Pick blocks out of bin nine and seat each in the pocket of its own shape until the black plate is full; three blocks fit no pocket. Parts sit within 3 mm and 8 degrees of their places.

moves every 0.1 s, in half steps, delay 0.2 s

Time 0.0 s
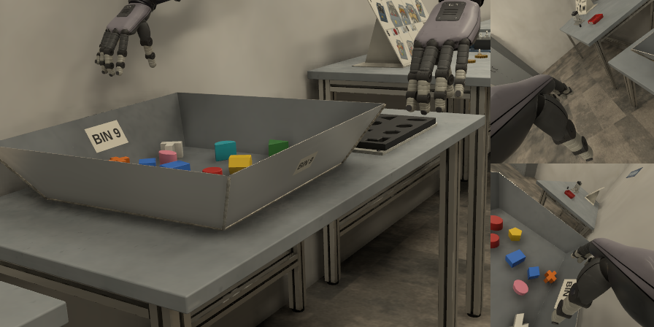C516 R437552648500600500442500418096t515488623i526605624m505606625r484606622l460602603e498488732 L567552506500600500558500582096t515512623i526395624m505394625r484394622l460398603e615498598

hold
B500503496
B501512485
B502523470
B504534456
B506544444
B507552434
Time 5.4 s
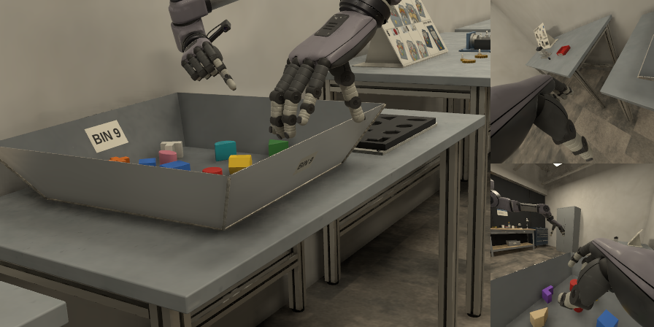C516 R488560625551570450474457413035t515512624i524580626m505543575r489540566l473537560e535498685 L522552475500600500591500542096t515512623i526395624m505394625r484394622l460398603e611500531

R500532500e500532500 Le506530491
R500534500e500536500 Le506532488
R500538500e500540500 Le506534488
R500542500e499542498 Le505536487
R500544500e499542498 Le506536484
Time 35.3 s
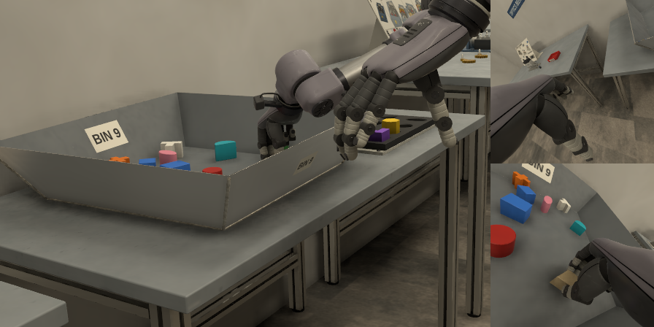C516 R510601610500600500463500593021t515526624i522563625m505562625r489540563l473538556e596524590 L540552443500600500600500509096t515512623i526395624m505394625r484394622l460398603e642526453

R500432503r500500497l500500498
R508408521500496500500
R517400544500490500500r500501497l500501498
R530412572499484498500
R538428591500478497500
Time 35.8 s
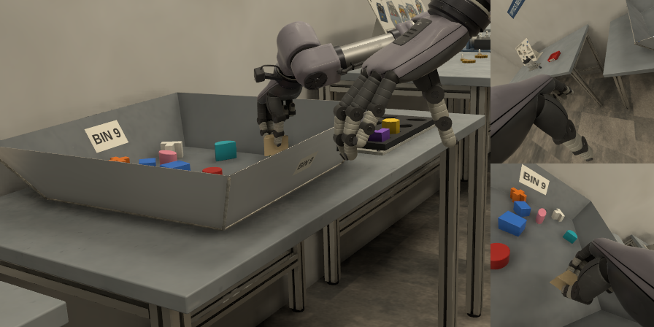C516 R511586613499600500461500592021t515526624i522563625m505562626r489540559l473538554e601527590 L540552442500600500600500509096t515512623i526395624m505394625r484394622l460398603e642526453

R543444605502476499500r500501499l500501499
R545456611500474500500
R546466612500474500500
R547472614502474499500t501516496r500501499l500501499
R547476614502474499500
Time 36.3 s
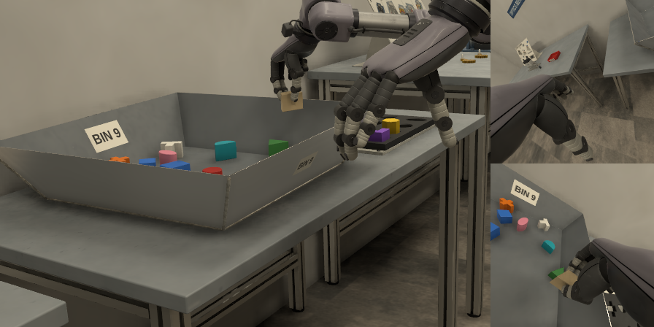C516 R522569639500600499442500582021t515526624i522563625m505562626r488542556l472539552e615533609 L540552442500600500600500509096t515512623i526395624m505394625r484394622l460398603e642526453

R547480614500474500500
R547484614500474500500
R546494612499474498500
R541530598497478500500
R530570577498482501500
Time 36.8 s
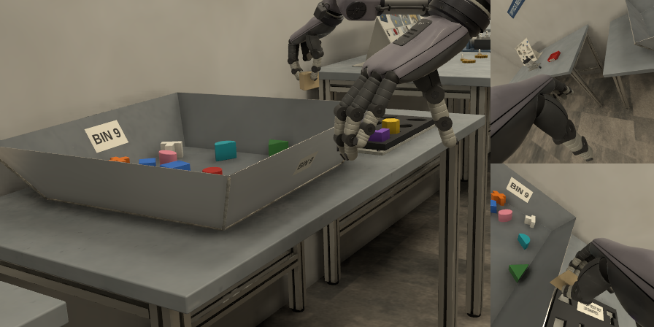C516 R535564670500600501424500565021t515526624i522563625m505562626r488543556l472540551e634523649 L540552442500600500600500509096t515512623i526395624m505394625r484394622l460398603e642526453

R523602550498488501500
R514612529501494502500
R507604513501498502500
R501582502
R500544497
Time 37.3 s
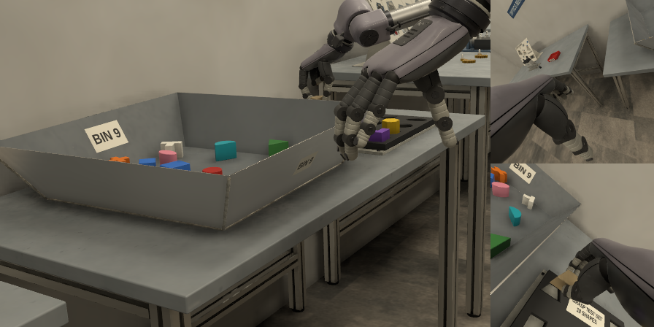C516 R541585686501600500416501555021t515526624i522563625m505562626r488543556l472540551e640516659 L540552443500600500600500509096t515512623i526395624m505394625r484394622l460398603e642526453

R500518497
hold
R500500500
hold
R500508503
R500514503
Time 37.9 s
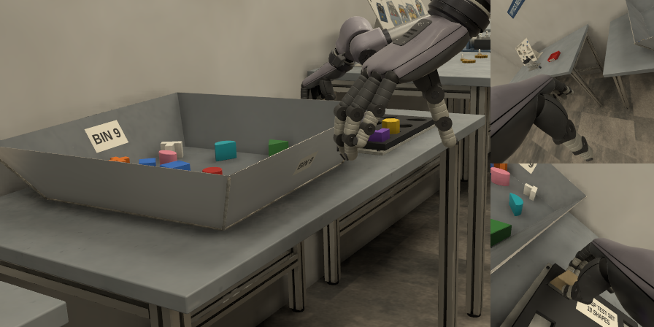C516 R541594685500600500416500555021t515526624i522563625m505562626r488543556l472540551e637521653 L540552443500600500600500509096t515512623i526395624m505394625r484394622l460398603e642526453

R500518503
R500520500
R500522500
R500520500
R500512500
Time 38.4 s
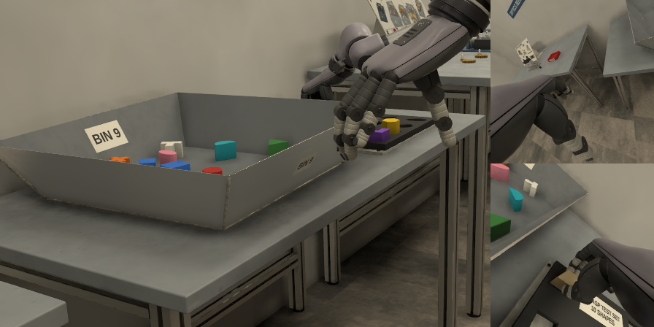C516 R541598686500600500416500555021t515526624i522563625m505562626r488543556l472540551e636522651 L540552443500600500600500509096t515512623i526395624m505394625r484394622l460398603e642526453

R500504500
hold
R500500500
R500500500499500498500t501512497i500494498m500494498
R500502500t500504499i500498499m500498499
Rt500499500i500501500m500501500
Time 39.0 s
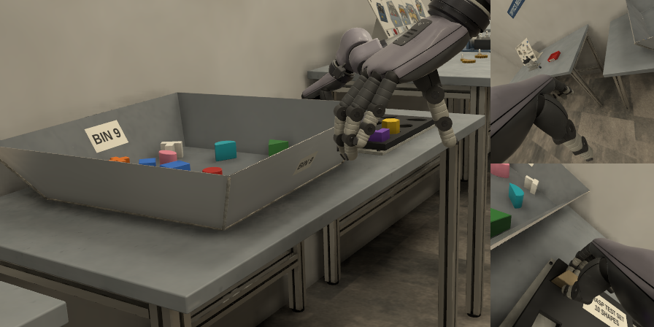C516 R541600686501600500416501555021t515526624i522563625m505562626r488543556l472540551e634523649 L540552443500600500600500509096t515512623i526395624m505394625r484394622l460398603e642526453

hold
Ri500501500m500501500
Rt500499500i500501500m500501500
R500496500t500497500i500503500m500503500
R500468500t500494500i501508500m500508500r500499503l500499502
R498436501t500492500i501510500m500511500r500499505l500499504
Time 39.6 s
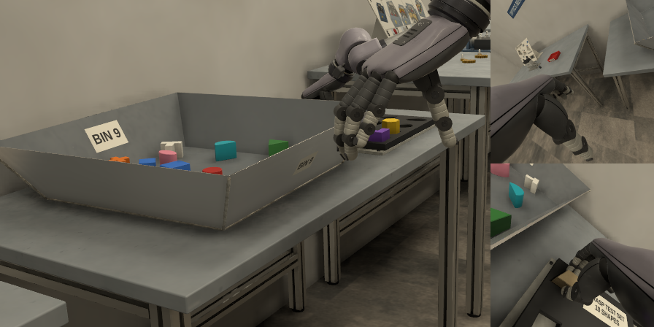C516 R541600686501600499416501555026t515524625i522565625m505564626r488543556l472540551e634523649 L540552443500600500600500509096t515512623i526395624m505394625r484394622l460398603e642526453

R495408496500502500500t500491500i501511500m500512500r500499505l500499504
R486394488500506500500t500490500i501511500m500511500r500499506l500499505
R469404463500516500500t500491500i501510500m500510500r500499505l500499504
R450424440498526501500t500495500r500499504l500499504
R433452420497534500500t501499500
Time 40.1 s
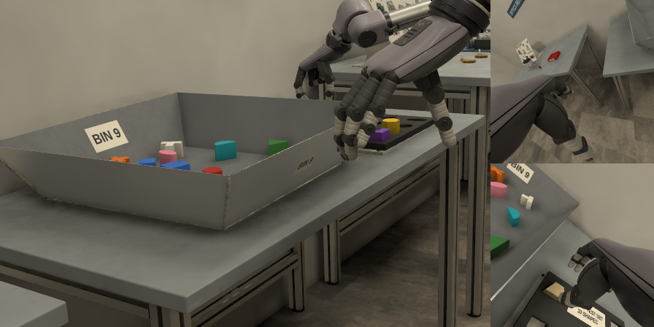C516 R539580684500600500418500558054t515511625i524580625m505580626r489541563l473538557e639517658 L540552443500600500600500509096t515512623i526395624m505394625r484394622l460398603e642526453

R425472413499538498500
R423490410502540499500
R426508410502540499500
R434542419500534500500
R446570435500526500500
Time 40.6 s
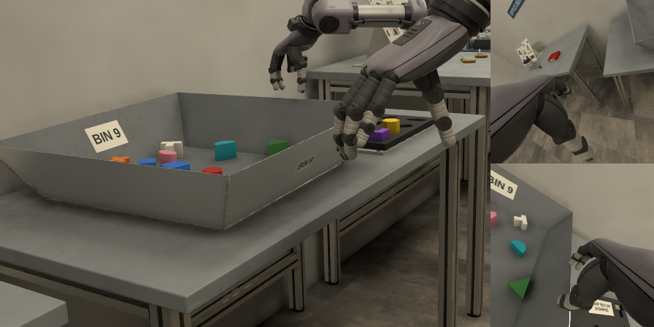C516 R520571661500600499445501583061t515509625i524585625m505585626r489540566l473538560e615529630 L540552442500600500600500509096t515512623i526395624m505394625r484394622l460398603e642526453

R469578461502516499500
R488566479
R498540494500502500500
hold
hold
